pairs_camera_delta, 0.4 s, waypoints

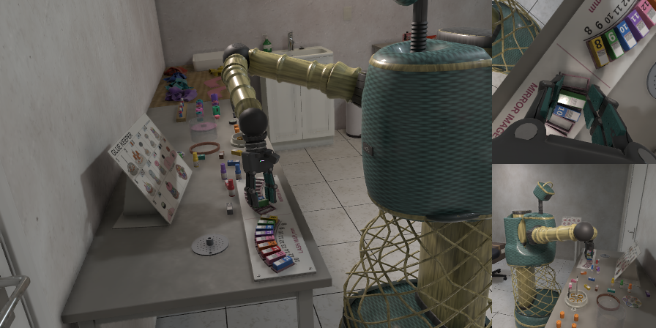R 48 104 1336, 12 98 16, -89 17 -42, 47. Base. Camera 1449, -9 -92 -38

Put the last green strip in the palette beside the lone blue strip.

position x=+1 y=+2 z=+3 rotation rx=+2.3 ry=-0.1 rz=+0.2 grip=-4
